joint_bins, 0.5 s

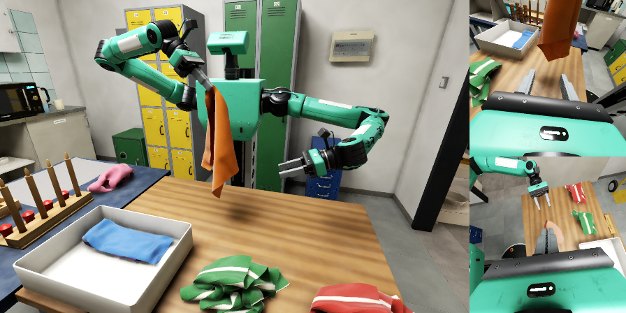R joints 124 27 -96 97 -45 53 -22, 534 71 460, 6 71 -70, 100 -5 4, 2. L joints 51 78 -56 104 150 -59 -82, 530 312 206, 13 -93 -34, -99 -14 -1, 52. Torso joints 594. Base. Camera 1189 341 516, -89 -26 -38, -28 96 0

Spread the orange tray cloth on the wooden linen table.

128 128 128 128 128 128 128 12 128 128 128 128 128 128 128 120 128 128 128 128
